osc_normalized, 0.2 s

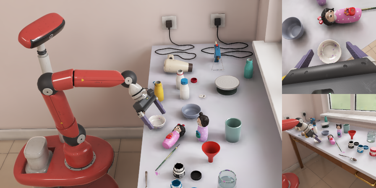R 494 -101 801, 52 -24 -82, -42 -91 0, 108. Camera 618 -1492 1942, -11 81 -58, 99 7 -8

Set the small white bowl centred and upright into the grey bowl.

[-0.001, 0.005, -0.005, 0.000, 0.000, 0.000, -0.31]
